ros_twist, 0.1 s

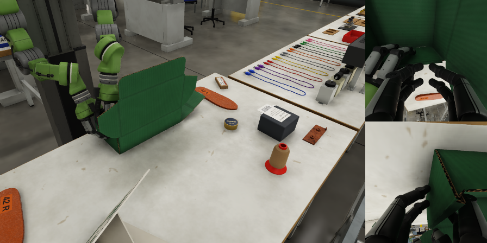R 546 -144 42, 50 8 -86, -7 100 6, 9, tips 18 2 145, 18 28 146, -18 23 146, -18 1 146. L 584 -143 114, 19 -32 -93, 98 -4 21, 9, tips 18 12 147, 18 -13 147, -18 -13 147, -18 14 146. Base. Camera 1258 -470 663, -55 58 -60, 71 70 3

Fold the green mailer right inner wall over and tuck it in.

right_twist: {linear: {x: 0.000, y: 0.000, z: 0.000}, angular: {x: 0.00, y: 0.00, z: 0.00}}
right_gripper: {position: 0.008}
right_thumb: {thumb_x: 0.000, thumb_y: 0.000, thumb_z: 0.000}
right_index: {index_x: 0.000, index_y: 0.000, index_z: 0.000}
right_middle: {middle_x: 0.000, middle_y: 0.000, middle_z: 0.000}
right_ring: {ring_x: 0.000, ring_y: 0.000, ring_z: 0.000}
left_twist: {linear: {x: -0.002, y: -0.002, z: -0.039}, angular: {x: 0.00, y: 0.00, z: 0.00}}
left_gripper: {position: 0.000}
left_thumb: {thumb_x: 0.000, thumb_y: -0.014, thumb_z: 0.002}
left_index: {index_x: 0.000, index_y: 0.012, index_z: 0.000}
left_middle: {middle_x: 0.000, middle_y: 0.013, middle_z: 0.000}
left_ring: {ring_x: 0.000, ring_y: -0.013, ring_z: 0.000}
cmd_vel: {linear: {x: 0.000, y: 0.000}, angular: {z: 0.00}}
